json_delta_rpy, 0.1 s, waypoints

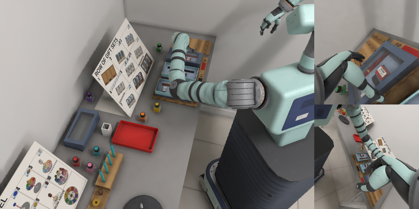R 359 -78 328, 0 0 -100, 9 100 0, 23, tips 12 15 105, 13 64 106, 5 36 62. L 621 189 55, 0 -1 -100, -81 59 -1, 81, tips 13 19 99, 18 -97 99, 4 -97 101. Base. Camera -441 742 1142, 57 -21 -79, -35 -94 0

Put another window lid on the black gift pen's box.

{"right": {"position": {"x": -0.2, "y": 0.8, "z": 0.1}, "rotation": {"roll": -0.1, "pitch": 0.4, "yaw": -0.3}, "thumb": {"thumb_x": 1.7, "thumb_y": -1.7, "thumb_z": 0.0}, "index": {"index_x": 1.4, "index_y": 0.3, "index_z": 0.1}, "middle": {"middle_x": 0.0, "middle_y": 0.2, "middle_z": -1.6}}, "left": {"position": {"x": -10.8, "y": 11.7, "z": 29.3}, "rotation": {"roll": -0.1, "pitch": 0.1, "yaw": 0.0}, "thumb": {"thumb_x": 0.0, "thumb_y": 2.0, "thumb_z": -1.0}, "index": {"index_x": 0.0, "index_y": -1.0, "index_z": -1.0}, "middle": {"middle_x": 0.0, "middle_y": -2.0, "middle_z": -1.0}}, "base": {"forward": -0.1, "left": 0.0, "turn_left": 0.0}}
